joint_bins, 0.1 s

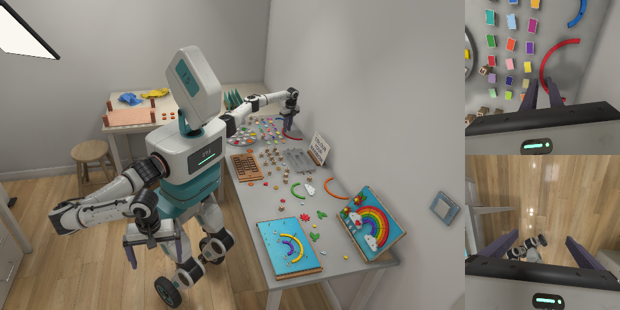R joints 143 83 -114 113 107 -114 72, 330 -420 233, 0 0 -100, -64 -77 0, 128. L joints 105 107 -97 40 -98 91 93, 77 827 48, 0 0 -100, 33 94 0, 23. Torso joints 301. Base. Camera 859 -707 1064, -51 63 -59, 77 64 2

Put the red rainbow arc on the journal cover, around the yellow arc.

128 128 128 128 128 128 128 255 136 131 125 133 122 129 130 46 128 128 128 128
